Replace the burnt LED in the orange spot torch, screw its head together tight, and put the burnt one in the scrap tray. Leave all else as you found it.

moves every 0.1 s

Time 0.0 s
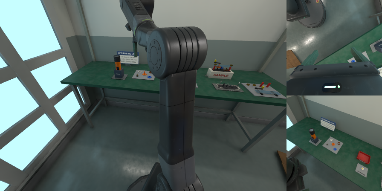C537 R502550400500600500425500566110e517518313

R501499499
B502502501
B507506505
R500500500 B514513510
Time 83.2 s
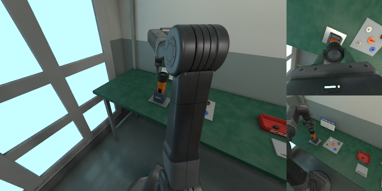C537 R530582403500600500600500493056e526516311

R500499499
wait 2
R501499499500523501500
R501499499500547501500
R500499499500554500500
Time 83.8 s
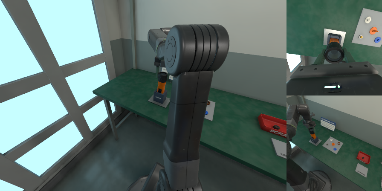C537 R531582403500600500591500459056e526517311

R500499499500554500500
R500499499500555500500
R500499499500555500500
R500499499501555500500
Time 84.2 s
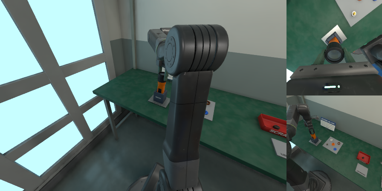C537 R530582403500600499531499405056e526517311

R500499499501555500500
R501499499501554500500
R501499499500554500500
R501499499500555500500
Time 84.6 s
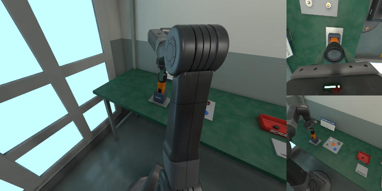C537 R530582403499600499450499413056e526517311

R501499499501555499500
R501499499501555499500
R501499500500555500500
R501499500500554500500
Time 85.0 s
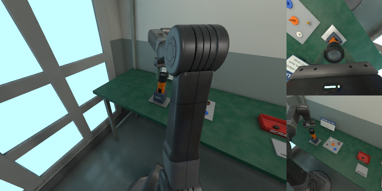C537 R530582403499600499402499479056e526517311

R501499499500554499500
R501499499501555499500
R501499499500555499500
R501499499500555499500
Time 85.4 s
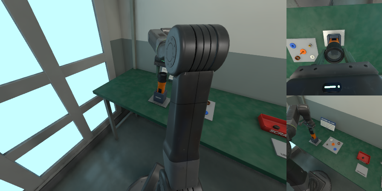C537 R530582403499600500419499558056e526517311

R501499499500555499500
R501499499500554499500
R501499499500554499500
R501499498500555500500
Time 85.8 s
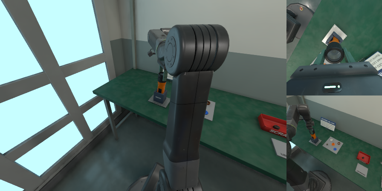C537 R530582403500600500488500599056e526516311

R501499498500555500500
R501499499500555500500
R500499499499555500500
R500499499499555500500
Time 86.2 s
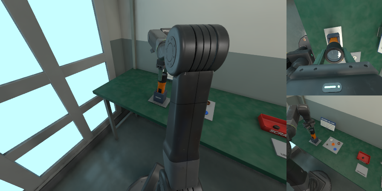C537 R530582404500600500566500575056e526517311

R500499498500551500510
R500499498500531500507
R500499499500510500500
hold
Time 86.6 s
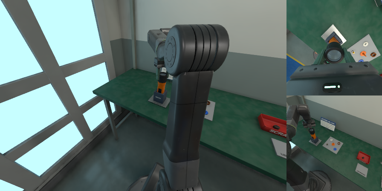C537 R530582403500600500594500535056e526516311

hold
hold
R501499498
hold
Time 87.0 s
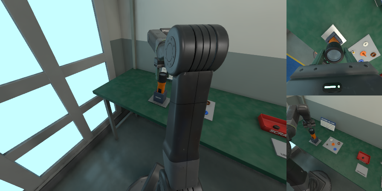C537 R530582403500600500594500535063e526516311

hold
hold
R500499499500477500500
R500499499500454500500
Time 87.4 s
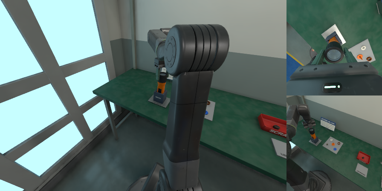C537 R530582403500600500582500557063e526516311

R500499499500446500500
R501499499500446500500
R501500499500446500500
R500500499500445500500
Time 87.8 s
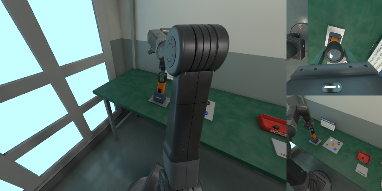C537 R530582403500600500514500599063e526516311

R500499499500445500500
R500499499500445500500
R501499499500445500500
R501499499500446500500
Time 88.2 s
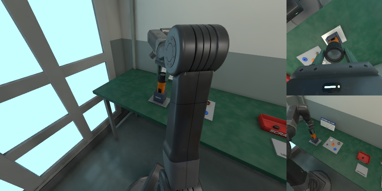C537 R530582403500600500435500576063e526516311

R500499499500446500500
R500499499500445500500
R500499499500445500500
R501500499500446500500
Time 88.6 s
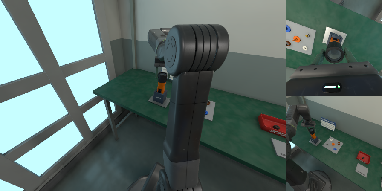C537 R530582403500600500400500504063e526516311

R501500499500446500500
R500499498500445500500
R500499498500445500500
R500499499500445500500
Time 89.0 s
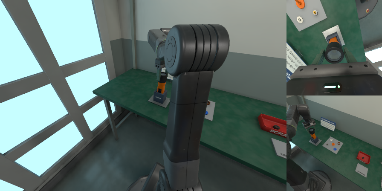C537 R530582403500600500430500428063e526516311

R501500499500446500500
R501500499500446500500
R500499499500445500500
R500499499501445500500
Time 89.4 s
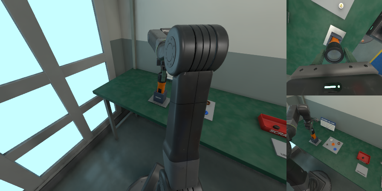C537 R530582403500600499507500400063e526517311

R500499499501445500500
R501499499500446500500
R501499499500446500500
R500499499500445500500
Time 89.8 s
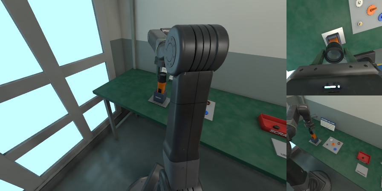C537 R530582403500600500578500438063e526517311

R500499499500445500500
R500500499500449500500
R501500499500469500500
R501499499501489500500
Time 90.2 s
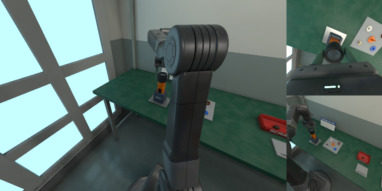C537 R530582403500600500600500492063e526517311

hold
R500499498500500500482
hold
hold
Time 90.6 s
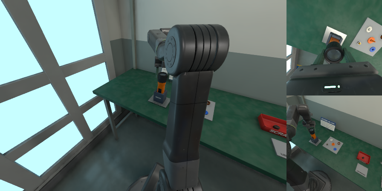C537 R530582403500600500600500493056e526516311

hold
hold
hold
R501499499500524501500
R501499499500547501500
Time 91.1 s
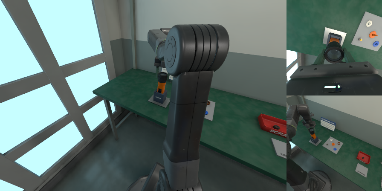C537 R530582403500600500595500468056e526516311

R500500499500554500500
R500500499500554500500
R500500499500555500500
R501500499500555500500
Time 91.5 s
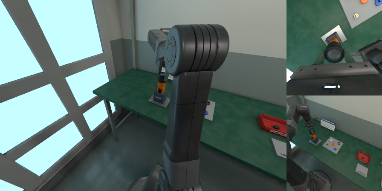C537 R530582403500600500540500409056e526516311

R501500500500554500500
R501500500500554500500
R500500499500555499500
R500500499500555499500
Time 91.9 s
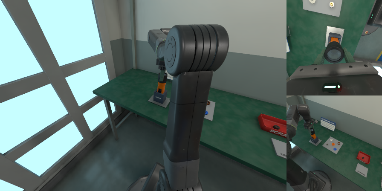C537 R530582403500600500460500409056e526517311

R501500499500555499500
R501499499500555500500
R501499499500555499500
R501500499500554499500
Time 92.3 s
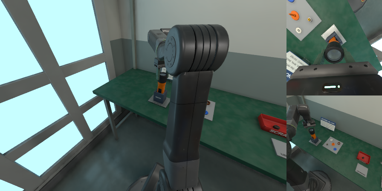C537 R530582403500600500405500469056e526517311

R501499499500554499500
R501499498500555499500
R501499498500555499500
R501499498500555500500
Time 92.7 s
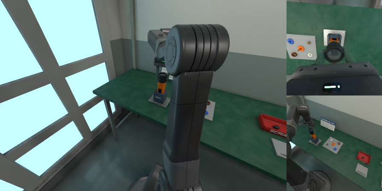C537 R530582403500600500413499550056e526516311

R501499498500555500500
R501499499499554500500
R501499499499554500500
R500499498499555500500
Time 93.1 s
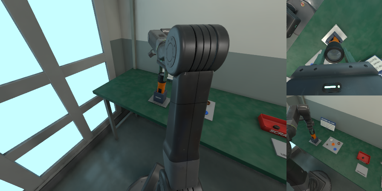C537 R530583403500600500478500598056e526517311

R500499498500555500500
R500499498500555500500
R500499499499555500500
R500500499499554500500
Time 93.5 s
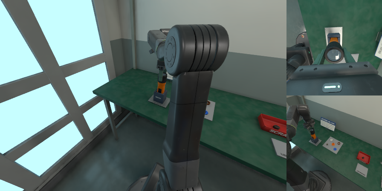C537 R530583403500600500558500581056e526517311

R500500498500554500500
R500499498500551501510
R501499499500532501507
R501499499500511500500
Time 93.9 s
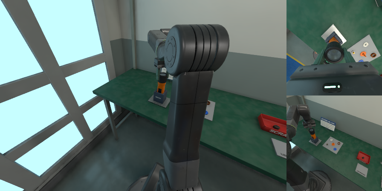C537 R530583403500600500594500535056e526516311

hold
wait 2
R500500499
hold
hold
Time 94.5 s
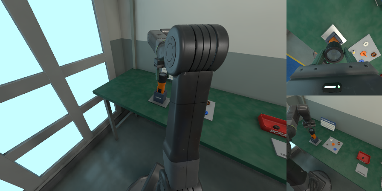C537 R530583403500600500594500535063e526517311

hold
R500499499500478500500
R500499499500456500500
R500499499500449500500
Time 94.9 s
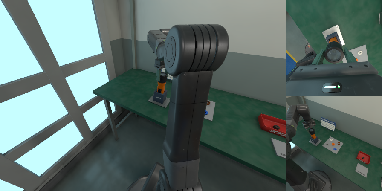C537 R530583403500600500571500571063e526517311

R501499499500448500500
R501499499500448500500
R500499499500448500500
R500499499500448500500
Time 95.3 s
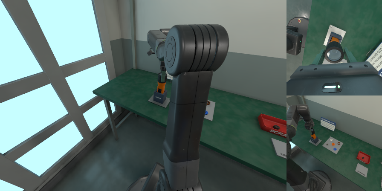C537 R530583403500600500499500600063e526517311

R500499499500448500500
R500500499500449500500
R500500499500449500500
R501499499500448500500
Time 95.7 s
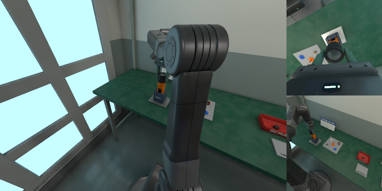C537 R530583403500600500428500570063e525517311

R501499499500451500500
R500499498500470500500
R500499498500490500500
hold
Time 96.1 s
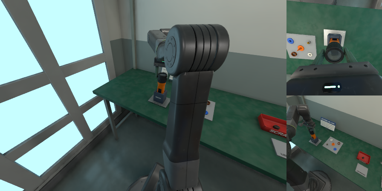C537 R530583403500600500408500539063e526516311

R501500499500500500482
hold
hold
R500499499
R500499499500504500500
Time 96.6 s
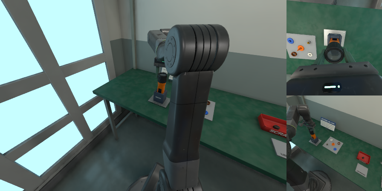C537 R530583403500600500408500539056e526516311

R500499499500522500500
R500499499500541500500
R500499499500549500500
R501499499500550501500
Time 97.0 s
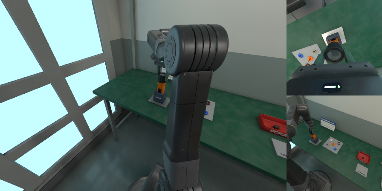C537 R530583403500600500439501579056e525517311

R501499499500550501500
R500499499500550500500
R500499499500550500500
R500499499501550500500
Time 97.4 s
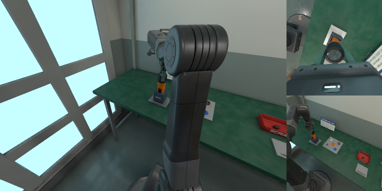C537 R530583403500600499511501599056e526517311

R501499499501551500500
R501499499500550500500
R500499499500540500500
R500499499500529500500
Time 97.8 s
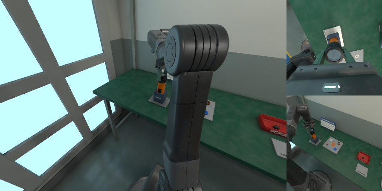C537 R530583404500600500571500571057e526517311

R501499498500517500500
R501499498
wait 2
R500499499500501500520
hold
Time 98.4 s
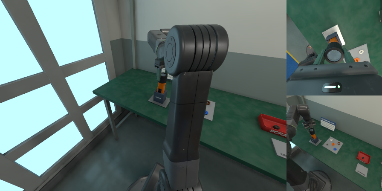C537 R530583403500600500580500560056e526517311

hold
hold
hold
hold
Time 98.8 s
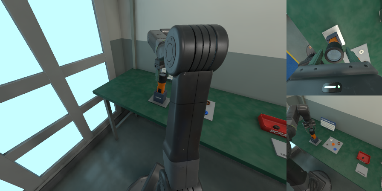C537 R530583403500600500580500560076e526517311

R501494499500500500534
R501484499
R501471498
R500459495
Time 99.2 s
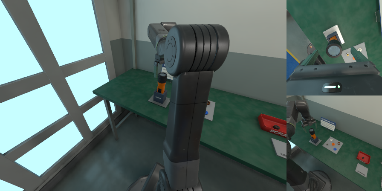C537 R530574403500600500580500560110e526516311

R500455488
R499459477
R499469473
R499481478
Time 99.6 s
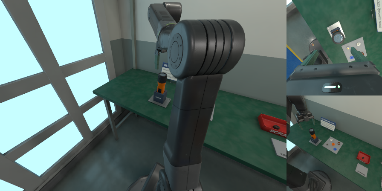C537 R530558394500600500580500560110e526514304

R500491487
hold
R500499498
hold
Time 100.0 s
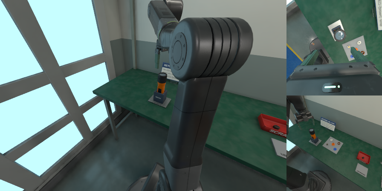C537 R529556392500600500580500560110e526514301

hold
hold
hold
hold
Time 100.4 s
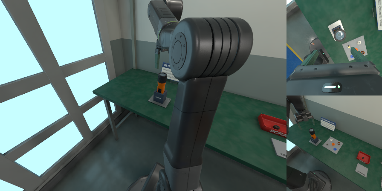C537 R529557392500600500580500560110e526514301

hold
hold
hold
hold
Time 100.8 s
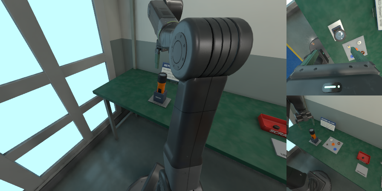C537 R529557392500600500580500560110e526514301

done
